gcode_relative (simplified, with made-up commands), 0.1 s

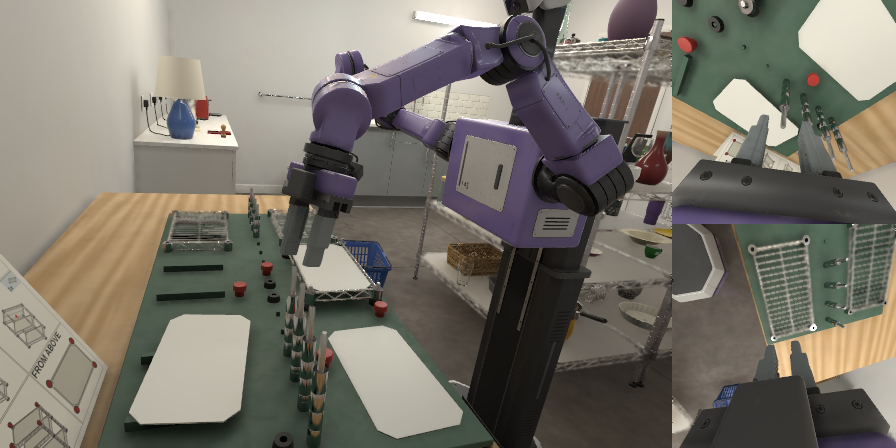R 443 -296 263, 21 0 -98, 98 3 21, 20. L 619 304 180, 22 13 -97, -52 85 0, 40. Base. Camera 728 832 407, -27 -91 -32, -96 25 10

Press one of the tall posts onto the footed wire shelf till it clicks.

T2 G91 G1 X1.7 Y1.1 Z-9.4
